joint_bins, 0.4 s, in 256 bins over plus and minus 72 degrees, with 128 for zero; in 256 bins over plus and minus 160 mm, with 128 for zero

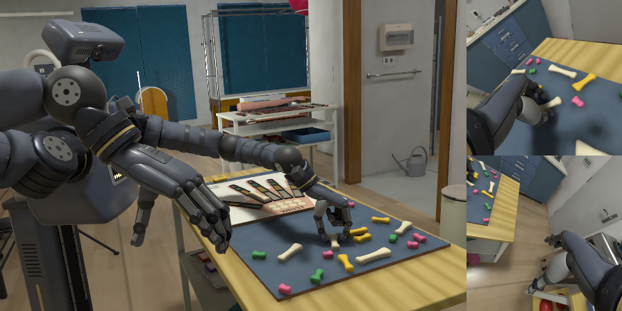R joints 37 120 -27 122 105 -53 20, 398 -434 250, 0 0 -100, 100 0 0, 96, tips 15 -12 123, 21 106 124, 4 106 125, -13 107 122, -28 104 102. L joints 70 20 -76 81 43 -67 67, 653 13 34, 0 -20 -98, -100 0 0, 15, tips 15 -26 124, 16 -69 125, 7 -43 74, -10 -40 66, -21 -39 59. Torso joints 549. Base. Camera 542 -878 463, -14 96 -23, 99 12 -8

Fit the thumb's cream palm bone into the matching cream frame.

128 128 128 128 128 128 128 255 128 128 128 128 128 128 128 128 128 128 128 128 128 128 128 127 128 128 127 127 129 128 19 128 124 128 128 131 128 128 128 128 128 128 128 128 128 128 128 128 128 128
